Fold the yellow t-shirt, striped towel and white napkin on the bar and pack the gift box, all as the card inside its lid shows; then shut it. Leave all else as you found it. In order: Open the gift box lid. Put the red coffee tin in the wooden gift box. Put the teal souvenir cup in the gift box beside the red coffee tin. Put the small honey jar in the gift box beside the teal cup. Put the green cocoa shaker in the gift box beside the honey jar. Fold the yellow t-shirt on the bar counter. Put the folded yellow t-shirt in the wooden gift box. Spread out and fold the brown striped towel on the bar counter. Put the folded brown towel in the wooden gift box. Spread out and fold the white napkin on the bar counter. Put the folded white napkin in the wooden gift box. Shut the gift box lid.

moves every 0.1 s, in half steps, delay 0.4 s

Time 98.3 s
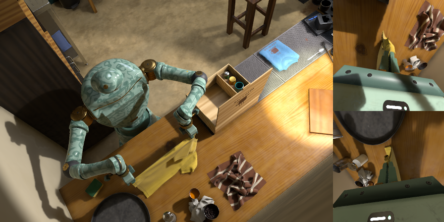C563 R401859323511598484442519579004e327830334 L481859382512598484558480421003e496829454

R479530527503500503500 L479530530
R485522521503500503500 L485522521503500503500
hold
L499504504
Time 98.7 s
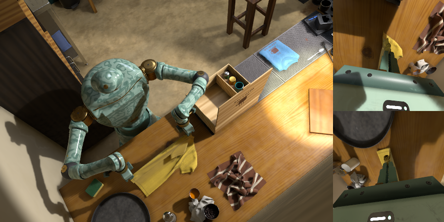C563 R396868331509599487441516579004e322835334 L476868389509599487559484421003e498835459

R499498501
hold
L499498501
Le500490500
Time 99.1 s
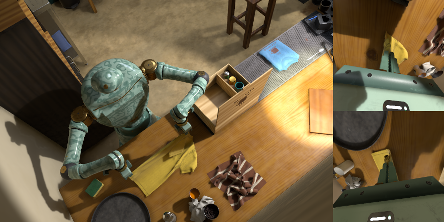C563 R393872334508599488441514580004e319839334 L473872393508599488559486420003e499838461

Le501470507
Le503456514
Le500446514
Le497446511
